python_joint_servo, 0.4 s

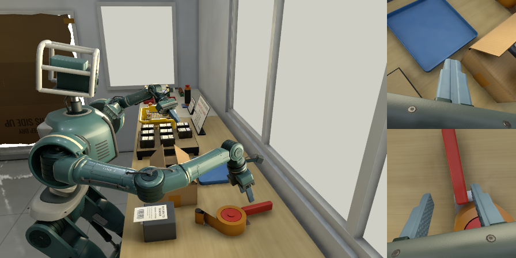R joints 83 16 -73 53 -110 78 15, 674 -117 98, 32 12 -94, 35 -94 0, 52. L joints 130 103 -105 129 -73 65 -11, 385 319 239, 59 -48 -65, -64 -77 -1, 0. Torso joints 294. Base. Camera 491 -959 690, -2 93 -36, 100 2 -1
right.servo_j([1.448, 0.281, -1.272, 0.929, -1.918, 1.369, 0.262])
right.gripper.move(0.052)
left.servo_j([2.269, 1.798, -1.841, 2.256, -1.273, 1.134, -0.191])
left.gripper.move(0.000)
torso.move(0.294)
base.move(0.000, 0.000, 0.000)

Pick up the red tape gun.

right.servo_j([1.444, 0.271, -1.273, 0.877, -1.920, 1.351, 0.238])
